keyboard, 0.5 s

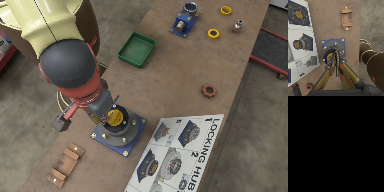R -116 535 168, 0 100 -1, -86 0 51, 4. Camera 726, 1 91 40, 100 -1 0

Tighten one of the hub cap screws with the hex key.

> a2 f3 w1 q29 j1 x4
